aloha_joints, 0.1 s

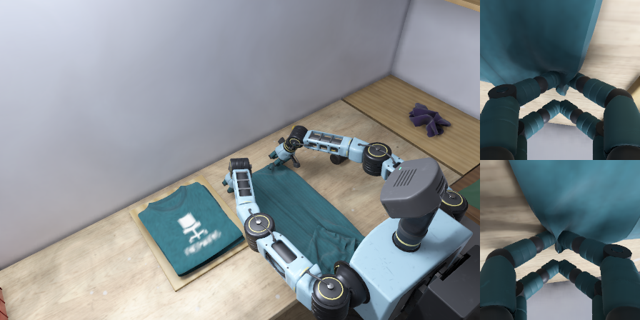R joints 87 10 -96 37 -94 57 121, 727 -121 903, 44 10 -89, 0 99 12, 0, tips 18 -10 129, 19 5 127, -19 4 127, -19 -7 128. L joints 84 8 -86 36 -102 61 120, 722 109 903, 42 -12 -90, 0 99 -13, 0, tips 19 10 129, 19 -6 127, -19 -5 127, -19 5 127. Torso joints 663. Base. Camera -155 610 2049, 60 -37 -71, -56 -83 -5
[1.464, 0.146, -1.509, 0.621, -1.774, 1.068, 2.099, 0.00, 0.019, 0.010, 0.129, 0.019, -0.006, 0.127, -0.019, -0.005, 0.127, -0.019, 0.005, 0.127, 1.516, 0.173, -1.675, 0.645, -1.647, 1.000, 2.120, 0.00, 0.018, -0.010, 0.129, 0.019, 0.005, 0.127, -0.019, 0.004, 0.127, -0.019, -0.007, 0.128, 0.663, 0.000, 0.000, 0.000]

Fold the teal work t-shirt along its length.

[1.463, 0.134, -1.509, 0.607, -1.774, 1.065, 2.097, 0.00, 0.019, -0.008, 0.120, 0.019, 0.018, 0.112, -0.019, 0.018, 0.113, -0.019, -0.017, 0.113, 1.513, 0.159, -1.674, 0.626, -1.645, 0.998, 2.115, 0.00, 0.018, 0.009, 0.120, 0.019, -0.018, 0.112, -0.019, -0.020, 0.111, -0.019, 0.018, 0.112, 0.663, 0.000, 0.000, 0.000]
